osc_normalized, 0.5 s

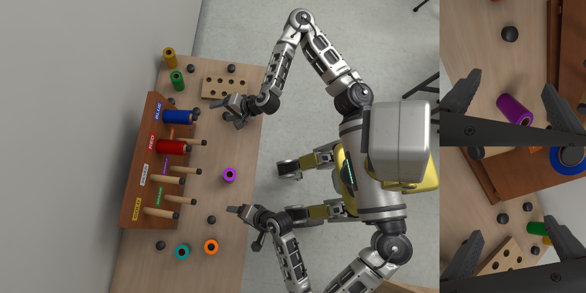R 463 -282 229, 67 -20 -72, 62 -39 68, 78. L 450 83 159, 51 -19 -84, 65 -55 52, 78. Base. Camera 512 81 1228, -3 -23 -97, -99 13 0

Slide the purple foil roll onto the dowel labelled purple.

[-0.341, -0.106, -0.281, 0.163, 0.544, 0.002, -0.42, 0.027, -0.568, -0.089, 0.226, 0.484, -0.090, -0.42, 0.000, 0.000, 0.000]
